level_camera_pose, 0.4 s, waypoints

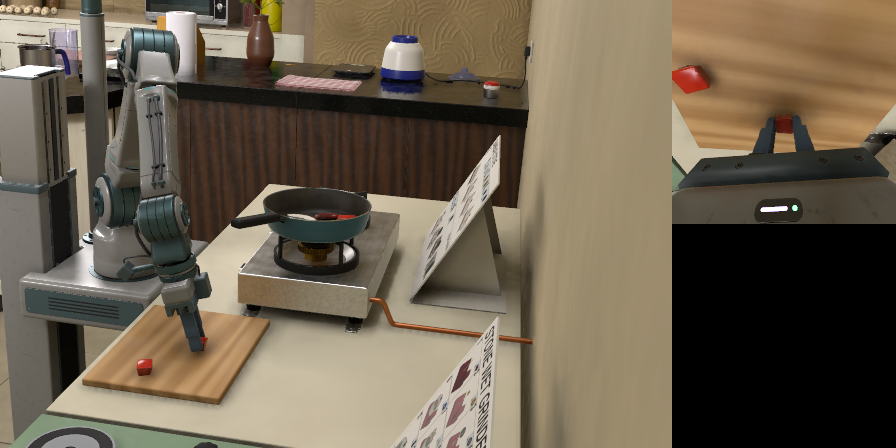R -207 688 1367, 24 97 0, -1 0 100, 24. Base. Camera 719, 1 32 95, 100 -4 0
R448672592524597500499500600024 B500500500

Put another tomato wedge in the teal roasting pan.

R448670592524597500499500600014
